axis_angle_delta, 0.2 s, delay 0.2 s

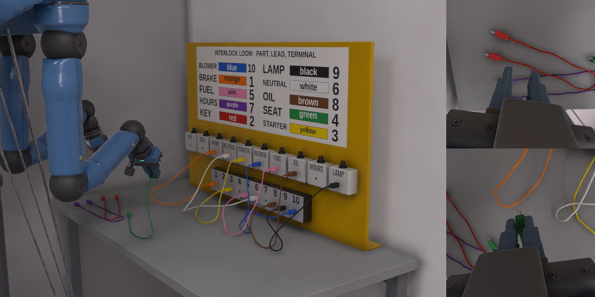R 445 25 154, 53 43 -73, 63 -78 0, 13. L 374 290 135, 25 -4 -97, -17 -98 0, 24. Base. Camera -450 -1723 596, 55 82 -18, 83 -56 -2

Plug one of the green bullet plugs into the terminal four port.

right position: 8.2 -6.5 0.0; rotation: -0.01 0.02 -1.00 27.9; gripper: 0.0
left position: 0.1 0.0 0.0
base: 0.0 0.0 0.0
